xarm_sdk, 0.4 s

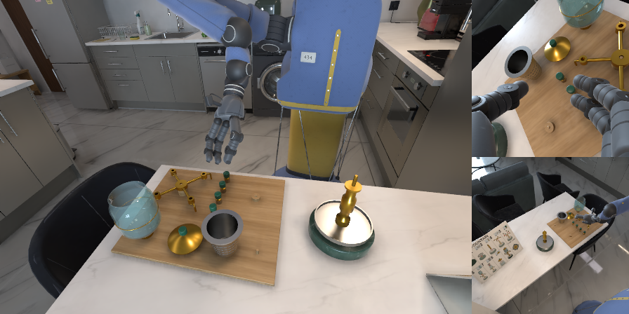R 791 -177 954, 71 4 -71, -42 -78 -46, 62, tips 0 -43 177, 15 42 178, -15 42 178. Base. Camera 1258 102 1343, -72 -36 -59, -40 92 -7
arm.set_servo_cartesian([791.2, -177.2, 953.5, -146.7, -32.3, -47.6])
arm.set_gripper_position(347)
arm.move_thumb(0.0, -43.0, 176.6)
arm.move_index(15.2, 41.7, 178.1)
arm.move_middle(-15.2, 41.7, 178.0)
base.move(0.0, 0.0, 0.0)

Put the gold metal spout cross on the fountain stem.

arm.set_servo_cartesian([788.8, -260.9, 918.1, -170.7, -41.8, -10.3])
arm.move_thumb(0.0, -42.5, 177.0)
arm.move_index(15.2, 42.3, 178.1)
arm.move_middle(-15.2, 42.0, 178.0)
base.move(0.0, 0.1, 0.0)
